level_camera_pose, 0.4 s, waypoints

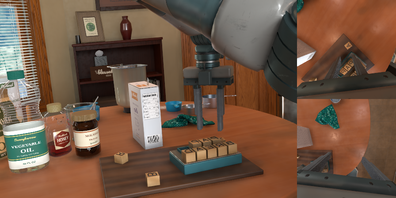R 318 78 1007, 0 100 0, 100 0 8, 128. L 154 256 850, -1 100 0, 91 1 -42, 46. Camera 345, -2 19 98, 100 8 0
R580519502500600500600500508128 L538564463499600500591501458046

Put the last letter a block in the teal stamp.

L546569471500600500600500506046
